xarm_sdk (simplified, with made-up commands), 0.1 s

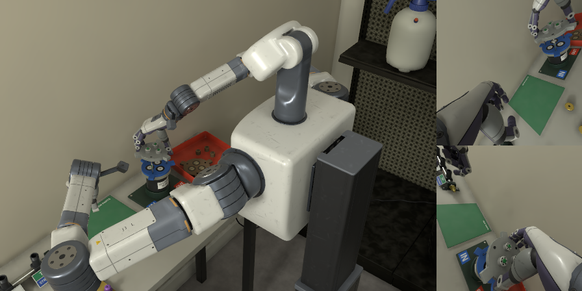R 565 -30 185, 2 1 -100, 86 51 2, 91, tips 15 -7 124, 21 99 125, 4 99 125, -12 93 122, -28 95 107. L 522 259 183, 0 0 -100, -91 41 0, 18, tips 17 -24 106, 18 -70 108, 6 -44 74, -10 -40 66, -21 -39 60. Base. Camera -473 859 1227, 52 -60 -61, -76 -65 -1
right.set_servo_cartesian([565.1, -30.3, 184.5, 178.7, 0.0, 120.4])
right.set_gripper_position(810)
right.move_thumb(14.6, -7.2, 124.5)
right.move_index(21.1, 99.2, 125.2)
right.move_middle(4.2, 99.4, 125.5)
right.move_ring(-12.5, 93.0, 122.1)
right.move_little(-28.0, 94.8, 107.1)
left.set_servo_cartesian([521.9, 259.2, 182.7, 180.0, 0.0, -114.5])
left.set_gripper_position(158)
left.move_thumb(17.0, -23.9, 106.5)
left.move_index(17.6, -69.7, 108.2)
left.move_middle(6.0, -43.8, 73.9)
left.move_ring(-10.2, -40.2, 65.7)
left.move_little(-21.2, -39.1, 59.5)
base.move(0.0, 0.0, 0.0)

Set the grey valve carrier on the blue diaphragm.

right.set_servo_cartesian([565.0, -30.4, 181.4, 178.7, 0.0, 120.4])
right.set_gripper_position(677)
right.move_thumb(15.6, 15.8, 127.5)
right.move_index(20.1, 81.4, 127.1)
right.move_middle(4.3, 93.1, 126.2)
right.move_ring(-11.9, 90.5, 122.4)
right.move_little(-27.9, 94.7, 107.2)
left.set_servo_cartesian([521.8, 259.1, 182.9, 180.0, 0.0, -114.5])
left.set_gripper_position(159)
left.move_thumb(16.9, -23.9, 106.4)
left.move_index(17.8, -70.5, 108.0)
left.move_middle(5.7, -43.9, 73.7)
left.move_ring(-10.3, -40.6, 65.4)
left.move_little(-21.6, -39.5, 59.4)
